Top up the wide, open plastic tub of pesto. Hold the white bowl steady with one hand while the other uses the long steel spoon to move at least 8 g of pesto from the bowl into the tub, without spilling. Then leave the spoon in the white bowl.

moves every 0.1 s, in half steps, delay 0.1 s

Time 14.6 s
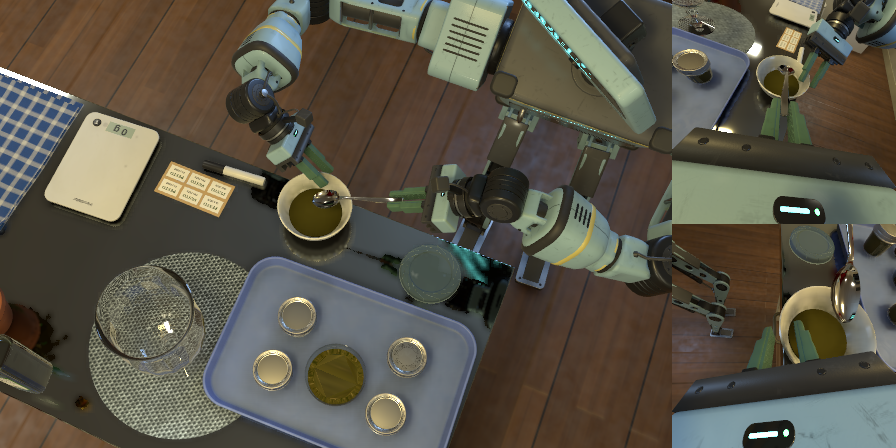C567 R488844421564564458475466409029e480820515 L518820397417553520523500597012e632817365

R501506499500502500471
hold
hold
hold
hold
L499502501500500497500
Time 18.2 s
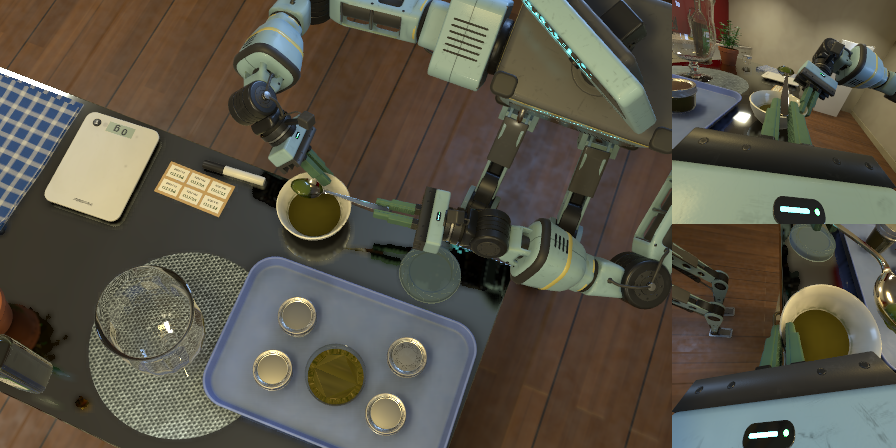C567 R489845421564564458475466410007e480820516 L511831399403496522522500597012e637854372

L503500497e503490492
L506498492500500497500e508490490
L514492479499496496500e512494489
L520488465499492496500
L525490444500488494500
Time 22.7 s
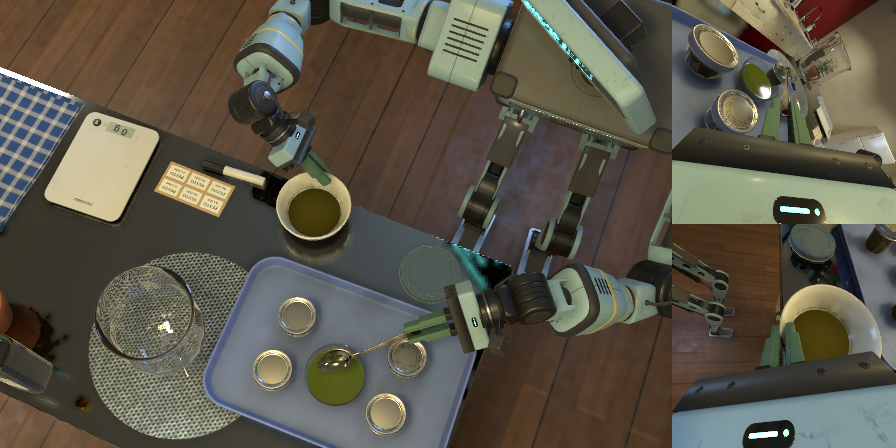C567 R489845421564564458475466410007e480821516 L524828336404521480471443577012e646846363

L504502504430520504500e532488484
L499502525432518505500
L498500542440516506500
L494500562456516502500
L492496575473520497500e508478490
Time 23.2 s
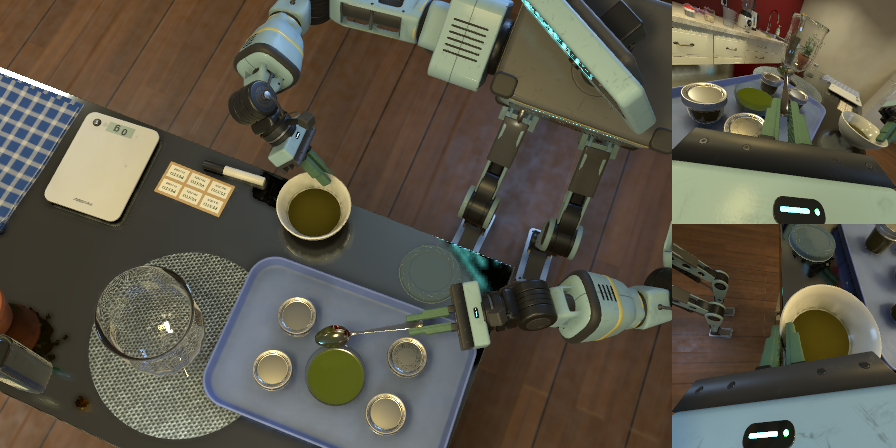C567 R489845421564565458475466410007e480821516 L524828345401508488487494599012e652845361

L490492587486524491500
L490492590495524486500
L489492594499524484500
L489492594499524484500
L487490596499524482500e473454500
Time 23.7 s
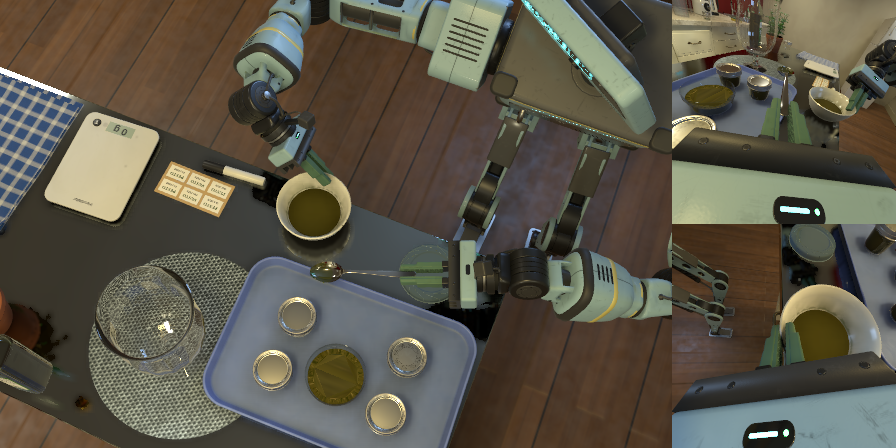C567 R489845421564564458475466410007e480821516 L521826369402519509509500600012e649835359

L486488594498522480500e467448503
L486484591495516474500
L488486587494510467500
L490486575492504461500
L489494559492502459500
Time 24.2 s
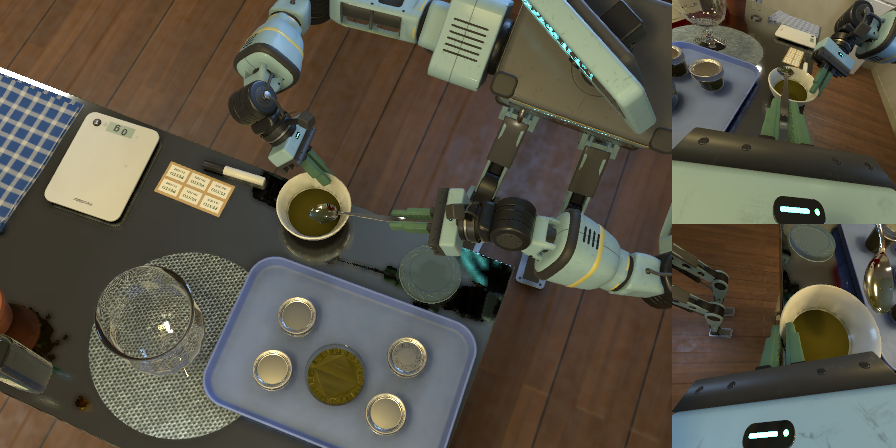C567 R489845421564564458475466410007e480821516 L518822393413545520522500598012e637818362

L484506539490500460500
L481518518492500464500
L484530506494500476500
L489538502498500489500
L490538501
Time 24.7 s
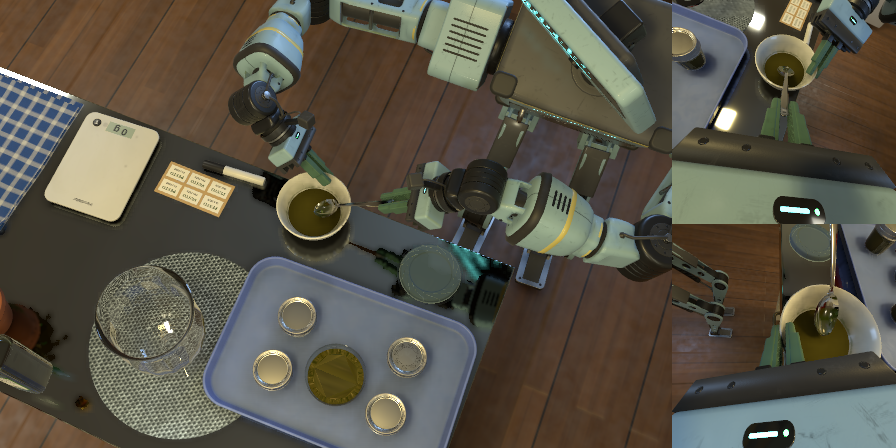C567 R489845421564564458475465410007e480821516 L514828399429568517523500597012e625809370

L487534501500500503500
L483530502502500514500
L481528503505500523500
L483524502509500530500
L483520502510500537500
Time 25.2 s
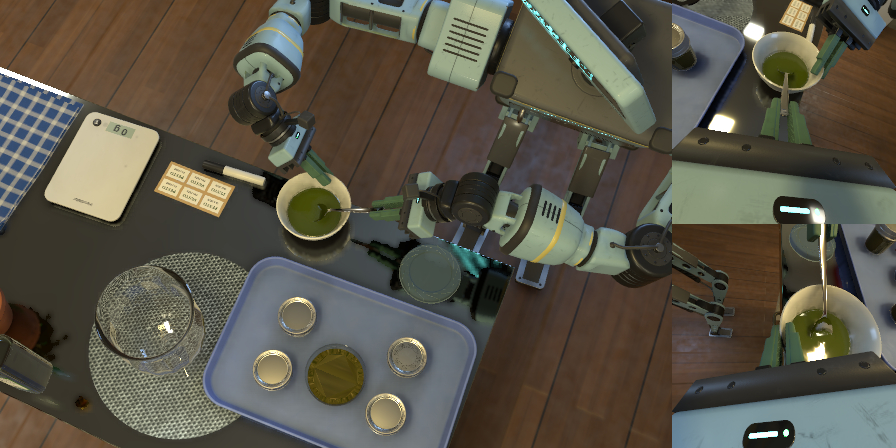C567 R489845421564565458475466410007e480821516 L510836399420556519523500597012e627819368

L491516502511500544500
L503512500512500551500
L509506498513500553500
L509494498512500551500
L509476498509500543500
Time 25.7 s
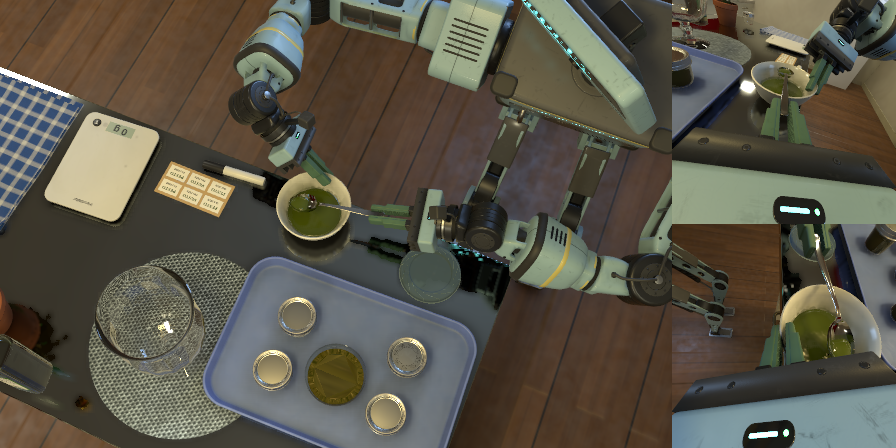C567 R489845421564565458475466410007e480821516 L510838399403513523523499597012e636845368

L507464499507500529500
L504464499505500517500
L503472500502500511500
L500484500
hold
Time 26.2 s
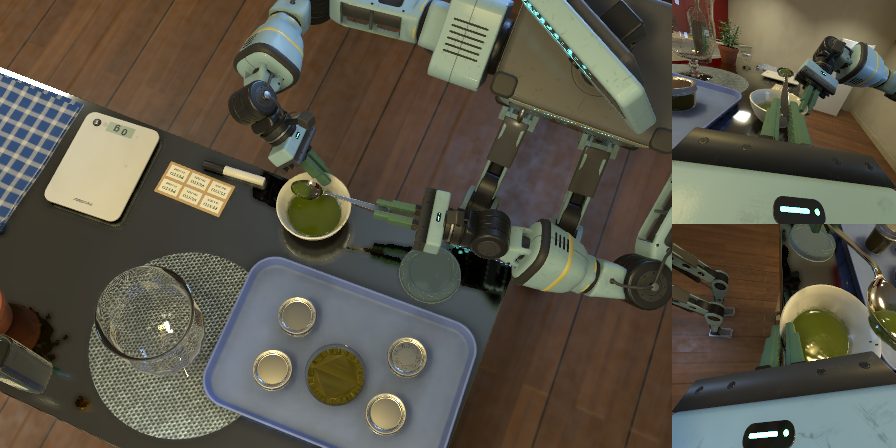C567 R489845421564565458475466410007e480821516 L511831399403496523523500597012e637852370

L500500500
hold
hold
hold
hold
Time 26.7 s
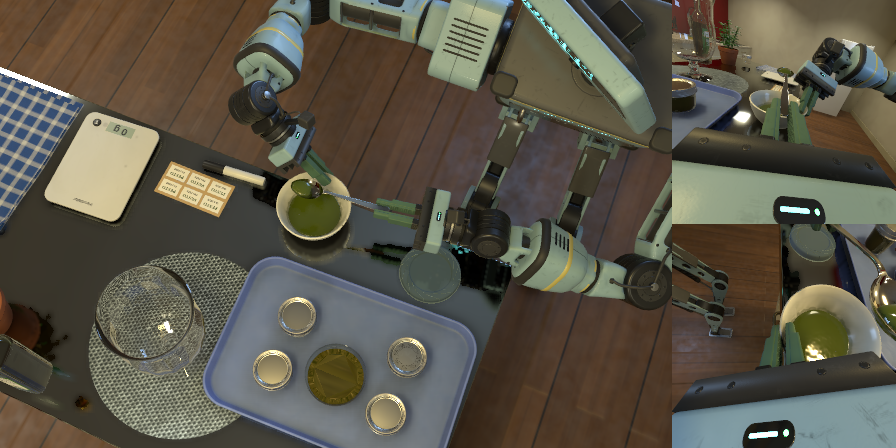C567 R489845421564564458475466410007e480821516 L511831399403496523523500597012e637852370

hold
hold
hold
L501498499
L505496493500498500500
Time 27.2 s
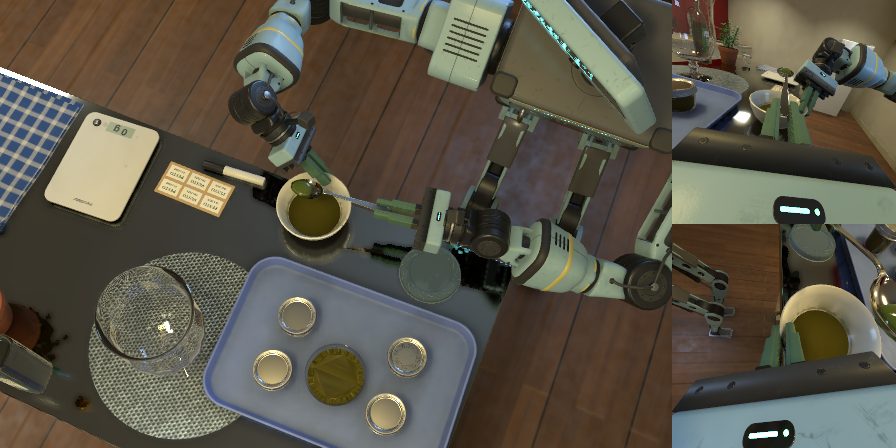C567 R489845421564564458475466410007e480821516 L511831399403496523523500597012e637852370

L514492479500496497500e515492489
L520490465499494496500e522488483
L525488444497490497500e531490480
L526492428500486497500e533492480
L522494412500484497500
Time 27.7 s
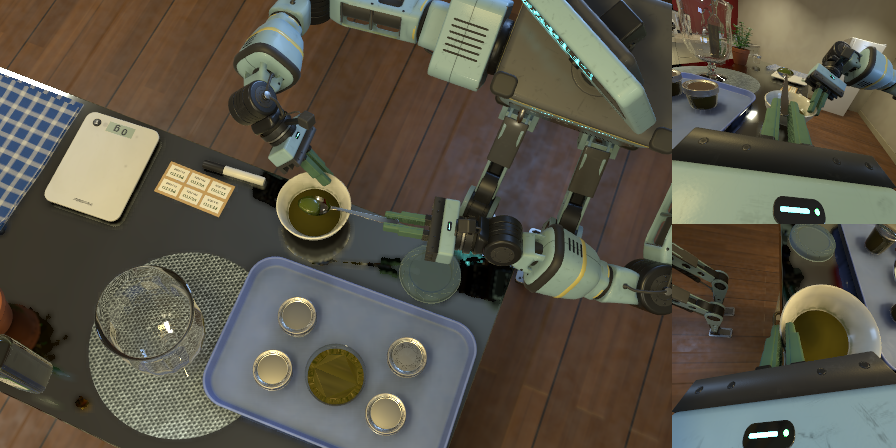C567 R489845421564564458475466410007e480821516 L517829387401499515515500599012e644850366

L520498406500482500500
L517498403500480500500
L517500403500480500500
L514500403500482500500e520482487
L514500403501482499500
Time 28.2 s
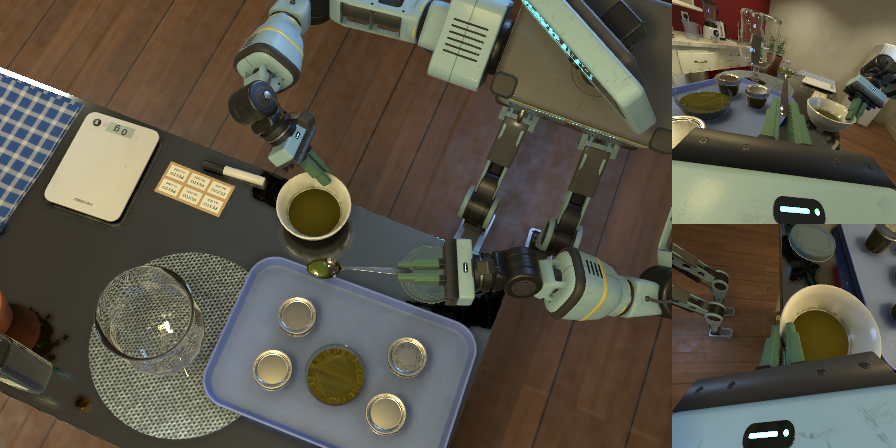C567 R489845421564564458475466410007e480821516 L521829361400500498498499600012e651847362

L514498406506482497500
L512500413513482496500
L509500424527484494500
L508498438546486491500e495480494
L503496459561486493500e486488499
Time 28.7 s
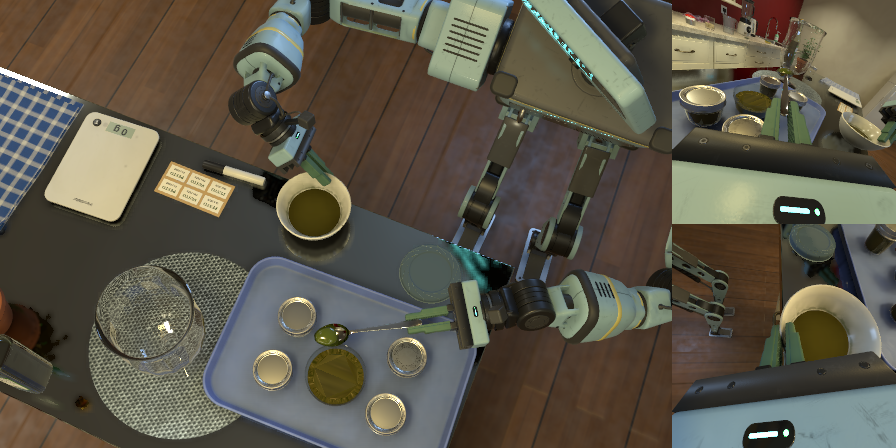C567 R489845421564565458475466410007e480821516 L524828339402509484482479596012e652843360

L500496479571482495500e476504509
L494496497574478495500
L493492507574476498500
L490492512572474502500
L490490512572472502500
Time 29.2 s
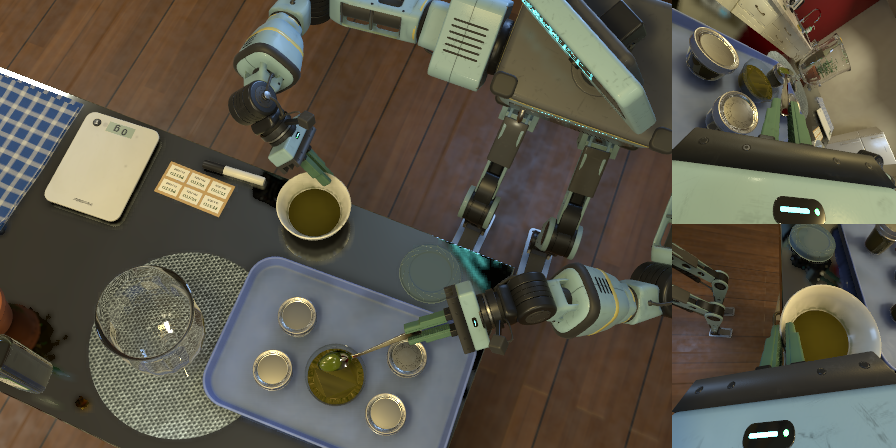C567 R489845421564565458475466410007e480821516 L523827338406526476465426557012e643845364

L490486507574472500500
L489486502571474500500
L489488500559478500500
L493490498547482501500
L496494498530488500500
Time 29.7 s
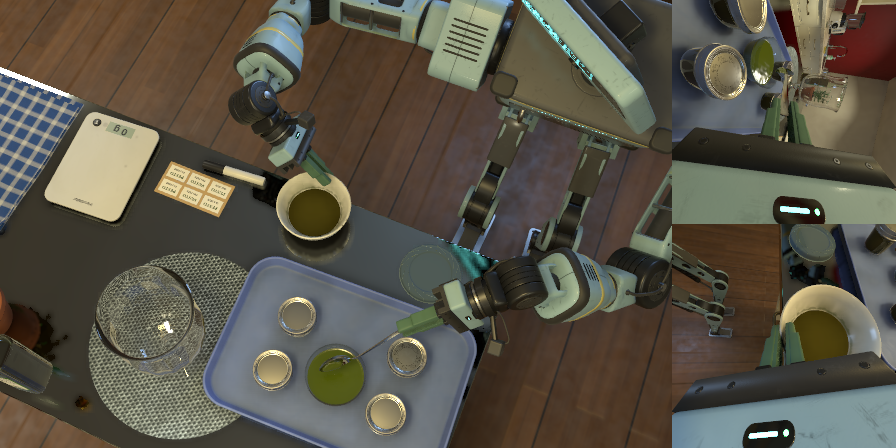C567 R489845421564564458475466410007e480821516 L520824338412541476458409497012e631842369

L497498497514494501500
L499498499
hold
hold
hold
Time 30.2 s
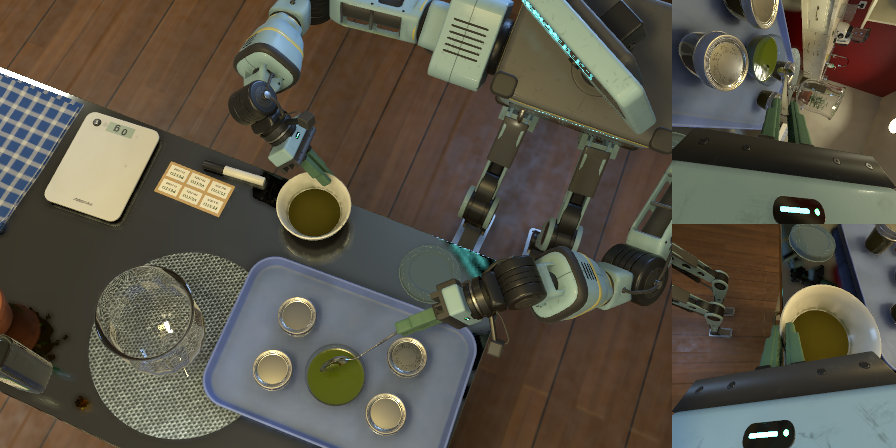C567 R489845421564564458475466410007e480821516 L520823338413543476458410490012e630841370

hold
hold
L500500500497500500500
L501502501492502500500
L503504503476508500500
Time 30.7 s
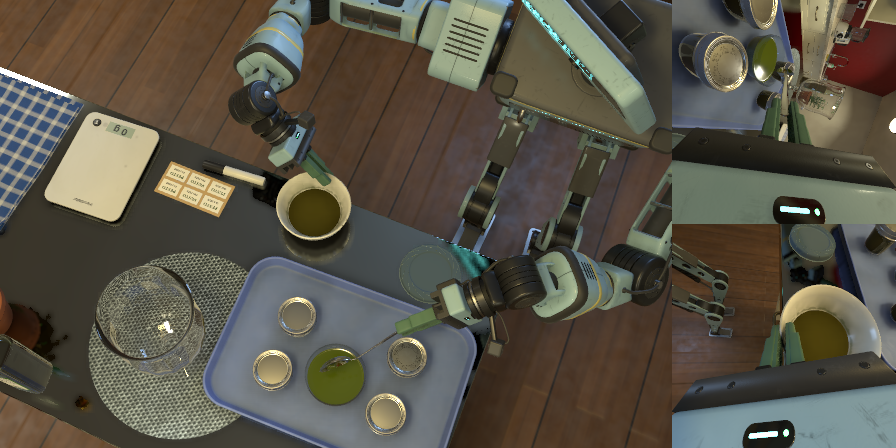C567 R489845421564564458475466410007e480821516 L520823338413542475458409493012e631841369

L506508503462516500500
L508512503446522500500
L510514499436524501500
L512512495431526501500e548510478
L510512491429526500500e549500477
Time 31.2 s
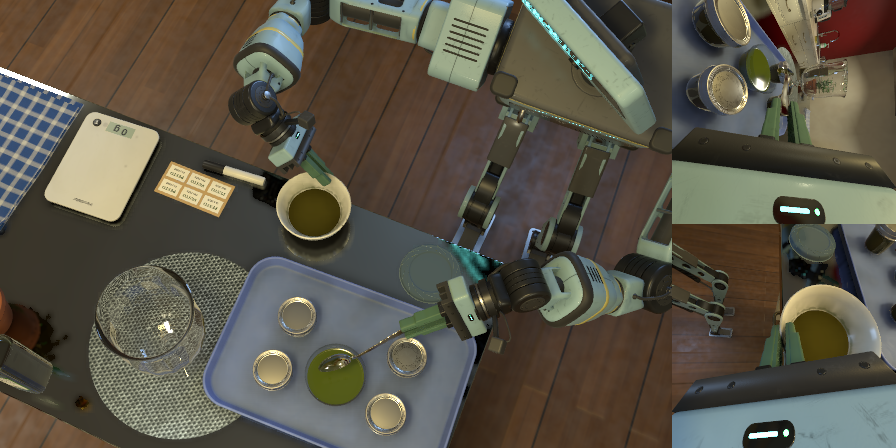C567 R489845421564564458475466410007e480821516 L522826338408529475462420546012e640846366

L510508488429526500500
L508506488428526501500
L506506495429522503500
L504504507428520504500
L500502530433518507500
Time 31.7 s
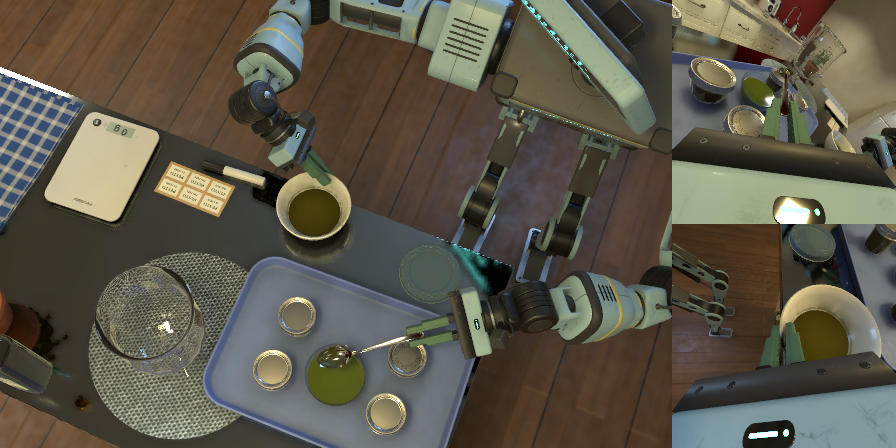C567 R489845421564565458475466410007e480821516 L524828337402512482479468593012e650843361

L495500548443516506500e516494494
L493498566460518501500e512482492
L494494579476520495500e506468489
L492494589489522488500e500458489
L490492596495524486500
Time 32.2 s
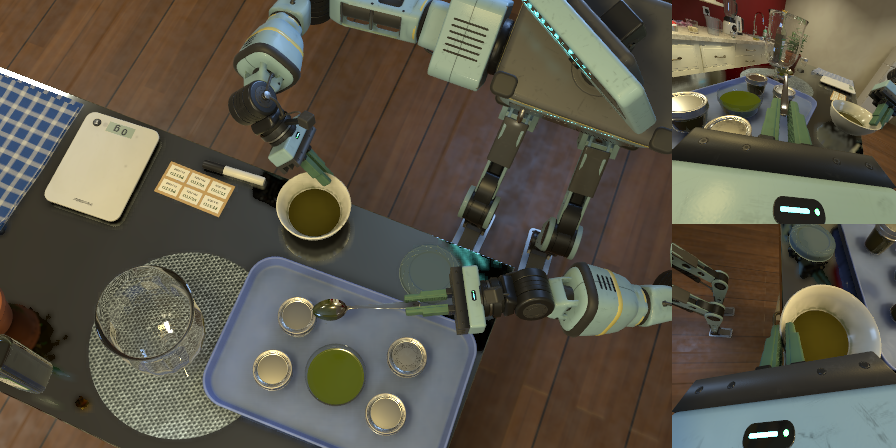C567 R489845421564565458475466410007e480821516 L523827355400509497497501600012e653838359

L489492597499526484500
L486490597501526483500
L482490595498522480500
L480488594497520479500e461446508
L478486591497514473500e447436516
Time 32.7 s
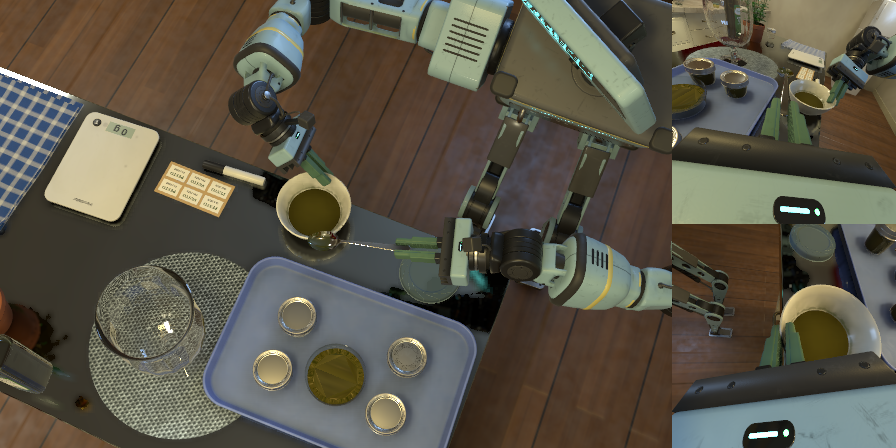C567 R489845421564564458475466410007e480821516 L519825382405526518519501598012e646824359

L472486582496508469500e441432524
L471494570494504467500
L476504554493500469500
L482520533494500476500
L485532516497500481500
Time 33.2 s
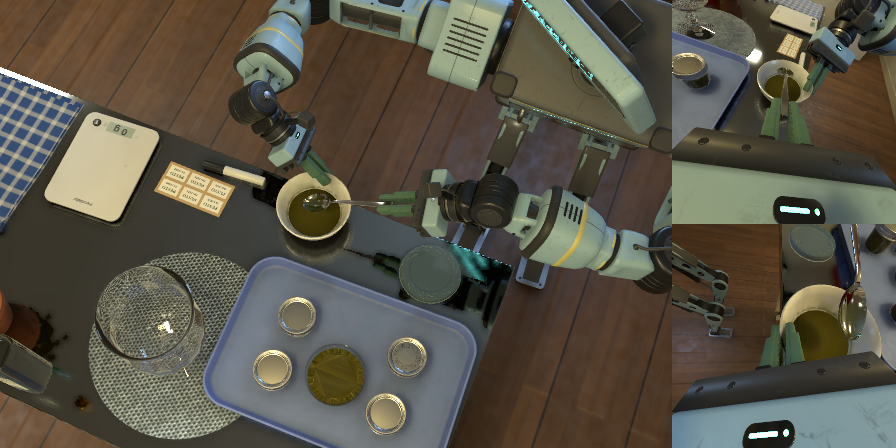C567 R489845421564564458475465410007e480821516 L512825398417553519523500597012e631809366

L490538504498500489500
L493536501497500494500
L493534501
L494530503500500503500
L496526501501500504500
